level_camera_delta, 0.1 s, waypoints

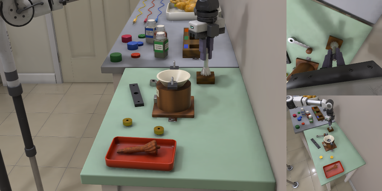R 190 422 1129, 0 100 0, 90 0 44, 13. Camera 512, -2 44 90, 100 5 0

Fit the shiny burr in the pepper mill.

R490460490500500500487
